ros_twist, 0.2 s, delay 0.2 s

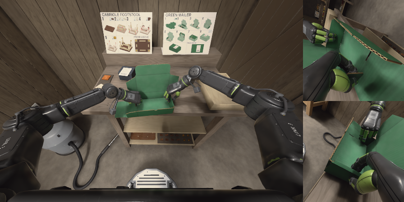R 540 -133 913, 0 0 -100, -1 100 0, 5, tips 16 43 120, 22 62 124, 5 63 123, -10 43 56, -22 42 51. L 542 98 882, 47 -2 -88, 7 100 1, 0, tips 11 -38 123, 22 -49 124, 5 -49 123, -10 -43 56, -22 -42 51. Base. Head 0 49. Camera 98 -2 1408, 66 0 -75, 0 -100 0

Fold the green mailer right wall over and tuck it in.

right_twist: {linear: {x: 0.000, y: 0.002, z: 0.000}, angular: {x: 0.00, y: 0.00, z: 0.00}}
right_gripper: {position: 0.000}
right_thumb: {thumb_x: 0.000, thumb_y: 0.000, thumb_z: 0.000}
right_index: {index_x: 0.000, index_y: 0.000, index_z: 0.000}
right_middle: {middle_x: 0.000, middle_y: 0.000, middle_z: 0.000}
right_ring: {ring_x: 0.000, ring_y: 0.000, ring_z: 0.000}
right_little: {little_x: 0.000, little_y: 0.000, little_z: 0.000}
left_twist: {linear: {x: 0.001, y: 0.001, z: 0.007}, angular: {x: 0.00, y: 0.00, z: 0.00}}
left_gripper: {position: 0.000}
left_thumb: {thumb_x: -0.025, thumb_y: 0.123, thumb_z: 0.047}
left_index: {index_x: 0.010, index_y: -0.060, index_z: 0.024}
left_middle: {middle_x: 0.005, middle_y: -0.055, middle_z: 0.024}
left_ring: {ring_x: 0.000, ring_y: 0.000, ring_z: 0.000}
left_little: {little_x: 0.000, little_y: 0.000, little_z: 0.000}
cmd_vel: {linear: {x: 0.000, y: 0.000}, angular: {z: 0.00}}
head: {pan: 0.00, tilt: 0.00}
